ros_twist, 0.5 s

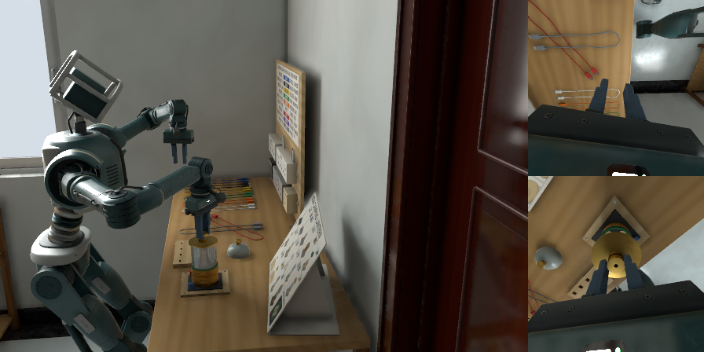R 422 -269 178, 0 0 -100, -56 -83 0, 27. L 340 231 281, 0 0 -100, -97 26 0, 27. Base. Camera 440 -1783 805, 11 95 -29, 99 -12 -1

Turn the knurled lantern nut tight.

right_twist: {linear: {x: 0.001, y: 0.001, z: -0.001}, angular: {x: -0.01, y: -0.01, z: -2.09}}
right_gripper: {position: 0.023}
left_twist: {linear: {x: 0.000, y: 0.000, z: 0.000}, angular: {x: 0.00, y: 0.00, z: 0.00}}
left_gripper: {position: 0.027}
cmd_vel: {linear: {x: 0.000, y: 0.000}, angular: {z: 0.000}}
